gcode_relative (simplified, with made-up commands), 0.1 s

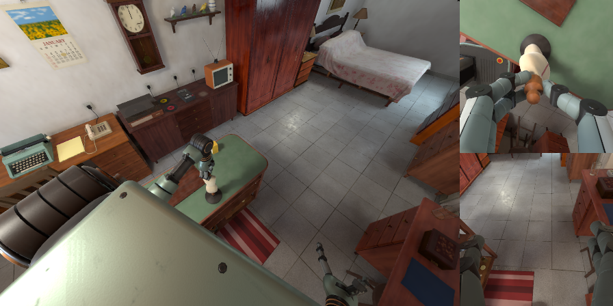R 329 -298 304, 85 -18 -50, -23 -97 -3, 126, tips 0 -75 146, 12 74 147, -12 74 147. L 411 319 278, 0 0 -100, 99 13 0, 11, tips 0 14 145, 12 -14 146, -12 -14 146. Base. Head 30 52. Camera 116 13 967, 53 32 -78, 50 -87 -1

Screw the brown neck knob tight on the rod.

T2 G91 G1 X-0.1 Y0.2 Z0.4 A0.0 B0.0 C-0.3 S0.0
T2 M100 (thumb) 0.0 5.5 3.0
T2 M100 (index) 0.0 -4.5 2.0
T2 M100 (middle) 0.0 -4.0 1.5
